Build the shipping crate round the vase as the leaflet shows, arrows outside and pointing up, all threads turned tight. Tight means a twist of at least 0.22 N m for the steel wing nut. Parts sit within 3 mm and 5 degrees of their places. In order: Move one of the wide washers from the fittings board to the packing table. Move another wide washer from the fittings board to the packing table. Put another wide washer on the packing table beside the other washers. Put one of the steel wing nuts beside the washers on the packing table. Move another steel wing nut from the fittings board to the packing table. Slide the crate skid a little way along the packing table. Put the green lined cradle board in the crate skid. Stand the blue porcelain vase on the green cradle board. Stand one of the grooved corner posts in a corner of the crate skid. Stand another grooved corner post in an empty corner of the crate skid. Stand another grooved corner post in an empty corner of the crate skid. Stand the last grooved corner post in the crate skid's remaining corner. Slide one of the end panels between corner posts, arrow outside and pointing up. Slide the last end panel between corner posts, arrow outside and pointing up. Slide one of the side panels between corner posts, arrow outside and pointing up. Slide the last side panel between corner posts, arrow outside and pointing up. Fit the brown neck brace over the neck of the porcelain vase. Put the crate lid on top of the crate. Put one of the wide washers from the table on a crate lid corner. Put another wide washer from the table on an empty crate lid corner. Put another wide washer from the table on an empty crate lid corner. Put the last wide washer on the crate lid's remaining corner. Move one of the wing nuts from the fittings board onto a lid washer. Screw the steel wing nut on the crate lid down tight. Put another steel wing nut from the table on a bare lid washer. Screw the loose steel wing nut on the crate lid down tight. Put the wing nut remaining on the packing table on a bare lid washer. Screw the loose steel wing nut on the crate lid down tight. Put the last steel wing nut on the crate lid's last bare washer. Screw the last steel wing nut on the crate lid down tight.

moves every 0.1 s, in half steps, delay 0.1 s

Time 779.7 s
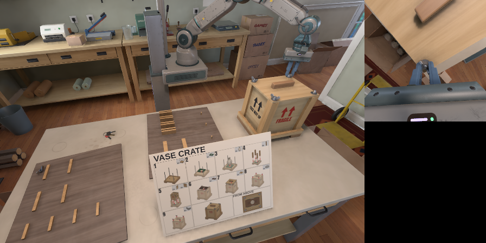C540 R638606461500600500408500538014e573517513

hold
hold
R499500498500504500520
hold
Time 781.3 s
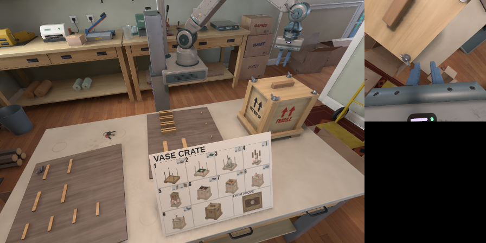C540 R624594469500600500413501549022e560502522

R410502552
R408506541
R407510528
R406514512499498503500
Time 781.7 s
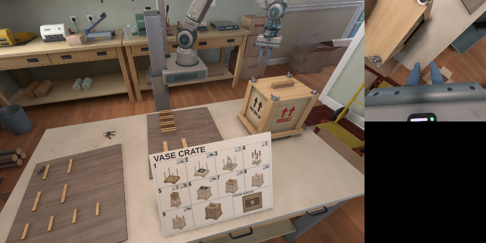C540 R605594480500600499413501549022e546492530

R409520493498496501500
R411526475498494501500
R412528461498494504500
R413530451498496504500
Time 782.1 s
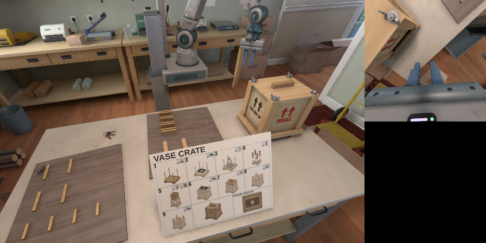C540 R586598480500600498412501547022e535487531

R411534445497496502500
R409536441497494502500
R409534441497494502500
R411534440495494503500
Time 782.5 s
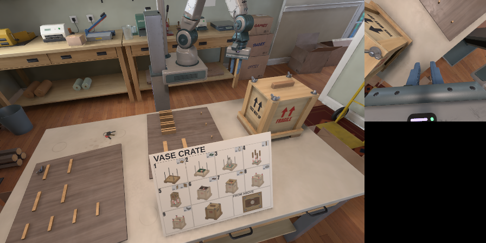C540 R567605469499600496410500544022e532487527

R412534442495494503500
R412534442497494502500
R412534442497494502500
R409534441497496502500
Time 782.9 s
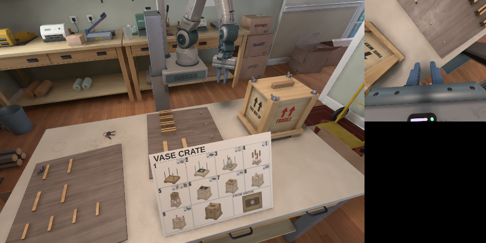C540 R548613457497600493408500540022e532489518

R409534441495496503500
R411532440494494501500
R413532441494494501500e468520437
R412534442497494502500
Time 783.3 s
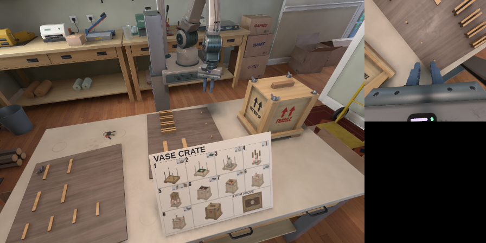C540 R526621443497599490407500536022e527494503

R410534443497494502500
R409534441497494502500
R409532441494494501500
R412532442494494501500
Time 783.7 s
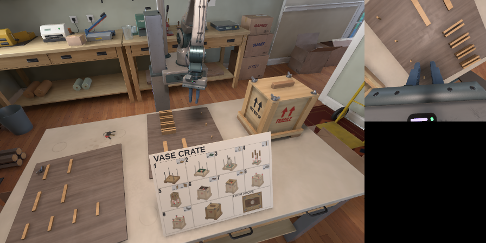C540 R509627432496599488405500532022e520499492

R413532444
R412534442497496502500
R411534440497494502500
R411534440494494501500
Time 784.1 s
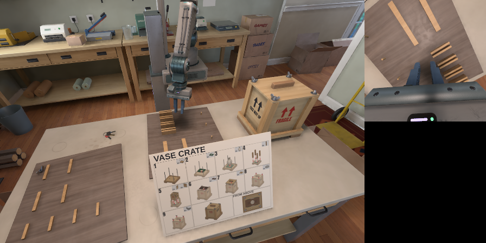C540 R491635420496599485404500529022e509506481

R411534440494494501500
R412534442496494500500
R413532444496494500500
R413532444496494500500
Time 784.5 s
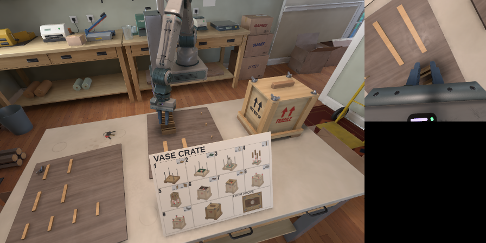C540 R472642408496598482403500524022e495517472

R410534443495494503500
R411534440495494503500
R411534440496494500500
R415532443496494500500
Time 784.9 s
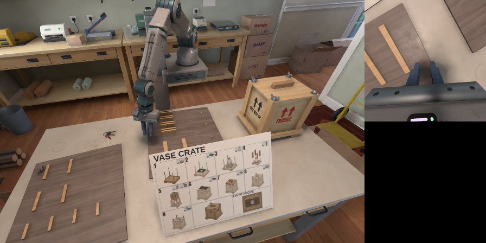C540 R453649396496598479402500520022e482530465

R423530449496496500500
R445522461497496502500
R464512476
R484504489
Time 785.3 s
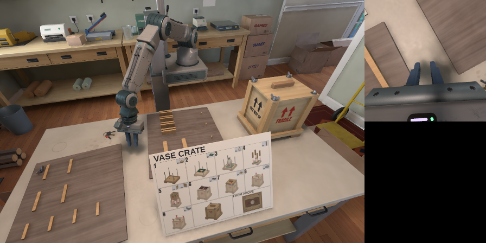C540 R437656385496597477401500517022e472545462

R495502496
hold
hold
hold
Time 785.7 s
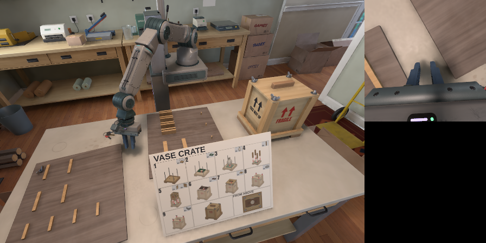C540 R434656384496597476401500516022e471547461

hold
B498500500
B491500500
B482500500
R497500499499500498500 B472500500
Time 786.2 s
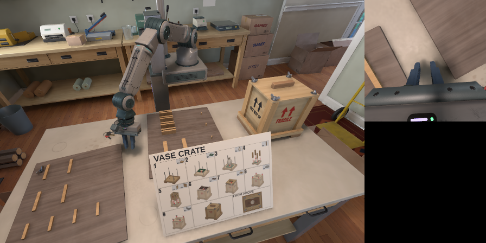C540 R434656384496597476401500516022e470547461

B462500500
B454500500
B447500500
B441500500
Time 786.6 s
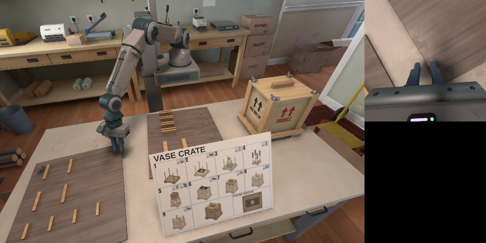C540 R416656380496597476401500516022e449547457

B435500500
B432500500
B429500501
B429500501
